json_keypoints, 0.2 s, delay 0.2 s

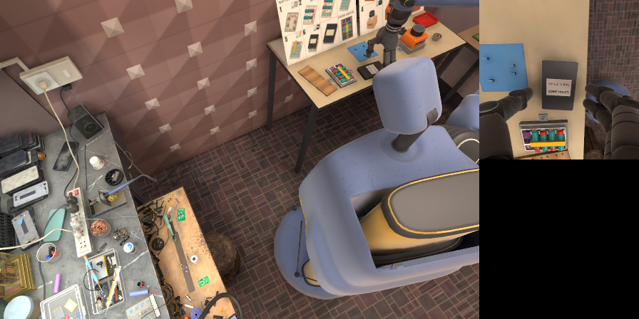R 653 -326 860, 0 0 -100, -99 -15 0, 94, tips 0 -59 177, 15 57 178, -15 57 178. Base. Camera -240 435 1849, 47 -4 -88, -18 -98 -6
{"arm": {"points": [652.9, -326.6, 980.4, 709.4, -317.4, 860.5, 596.7, -334.8, 860.3], "thumb": [0.0, -59.2, 176.6], "index": [15.2, 57.3, 178.5], "middle": [-15.2, 57.4, 178.3]}, "base": [0.0, 0.0, 0.000]}

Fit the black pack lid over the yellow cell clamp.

{"arm": {"points": [654.1, -328.1, 951.4, 710.7, -319.0, 831.5, 597.7, -336.4, 831.4], "thumb": [0.0, -58.4, 176.5], "index": [15.2, 57.7, 178.5], "middle": [-15.2, 58.0, 178.4]}}
